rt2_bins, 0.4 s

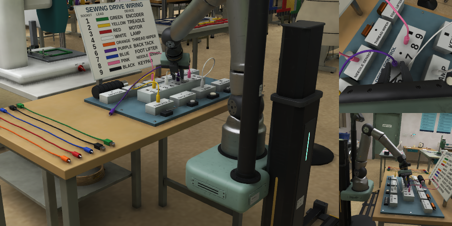R 464 -154 77, 28 -50 -82, -87 -50 1, 24. Base. Camera -645 1133 539, 63 -70 -34, -74 -67 1

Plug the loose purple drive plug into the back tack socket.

0 129 128 135 128 128 128 200 128 128 128
